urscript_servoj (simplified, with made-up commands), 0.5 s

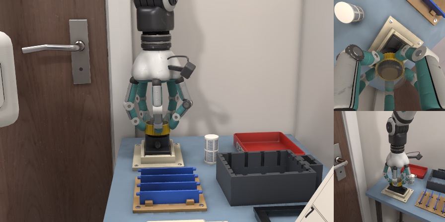R joints -10 45 96 0 39 -99, 615 95 76, 0 0 -100, -33 94 0, 46, tips 0 -30 144, 29 -11 146, 20 25 146, -19 25 145, -28 -10 145. Torso joints 728. Camera -43 -414 307, 78 58 -24, 59 -81 -1
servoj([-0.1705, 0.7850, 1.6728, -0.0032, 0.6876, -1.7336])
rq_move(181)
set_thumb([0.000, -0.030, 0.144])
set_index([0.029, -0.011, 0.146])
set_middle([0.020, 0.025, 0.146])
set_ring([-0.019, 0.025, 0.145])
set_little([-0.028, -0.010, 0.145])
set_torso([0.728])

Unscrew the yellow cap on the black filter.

servoj([-0.1743, 0.7805, 1.6754, -0.0016, 0.6848, -2.7831])
rq_move(205)
set_thumb([0.000, -0.009, 0.133])
set_index([-0.005, 0.003, 0.124])
set_middle([-0.002, -0.005, 0.124])
set_ring([0.003, -0.002, 0.124])
set_little([0.005, 0.003, 0.124])
